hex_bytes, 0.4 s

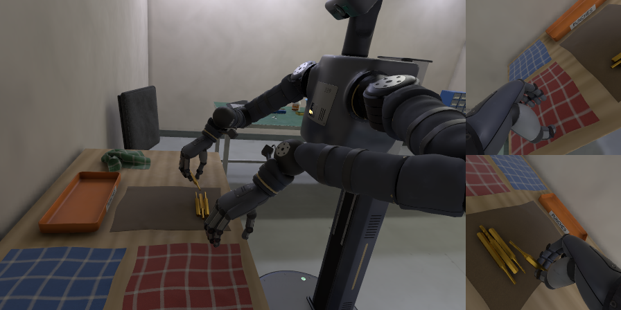R -94 413 847, 0 100 0, -87 0 -50, 8, tips 16 35 124, 22 58 125, 5 56 125, -12 52 121, -28 54 109. L 31 387 517, 0 100 0, 99 0 16, 52, tips 15 -14 124, 21 -81 125, 4 -81 125, -12 -81 122, -27 -83 109. Base. Camera 1279, 3 36 93, 100 -9 0

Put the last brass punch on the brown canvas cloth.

A5585281B7FA8069E0FFF800800800800800800800800800800800800800800800800800800800800800764800800800800800800800800800800800800800800800800800800
